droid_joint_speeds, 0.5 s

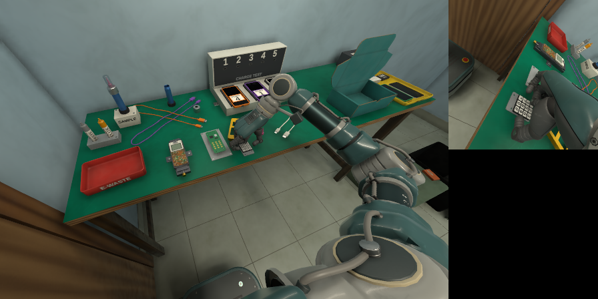R joints 42 61 -31 101 104 -90 -59, 458 -237 8, -1 0 -100, -1 100 0, 30, tips 16 15 107, 16 78 107, 6 43 74, -10 40 66, -21 40 59. Torso joints 537. Camera 125 -32 454, 61 -23 -76, -35 -94 0

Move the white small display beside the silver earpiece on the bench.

[0.39, -0.39, -0.21, -0.03, -0.16, -0.07, 0.39, 0.68, 0.000, 0.000, 0.000, 0.000, 0.000, 0.000, 0.000, 0.000, 0.000, 0.000, 0.000, 0.000, 0.002, -0.002, 0.002, -0.001]
